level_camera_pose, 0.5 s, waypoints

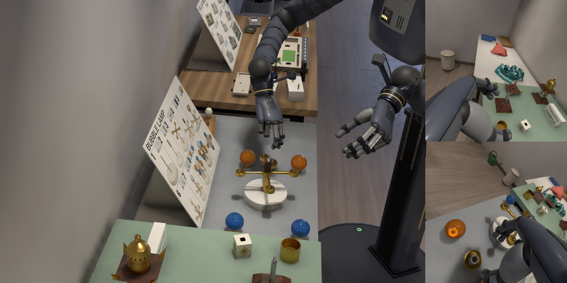R 205 945 1485, -1 100 0, 29 0 -96, 60, tips 15 9 124, 24 84 125, 6 84 125, -10 40 66, -21 40 59. L 326 713 1110, -77 63 -7, -6 4 100, 64, tips 15 -7 125, 24 -86 125, 6 -86 125, -10 -40 66, -21 -39 60. Camera 1864, 1 54 84, 100 -2 0
R551736621499600500529500404060t500500500i500500500m500500500r500500500l500500500 L581678528423563493494504600064t500500500i500500500m500500500r500500500l500500500

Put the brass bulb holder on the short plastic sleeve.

R552759622500600500531500405059 L581678527423563493494504600064
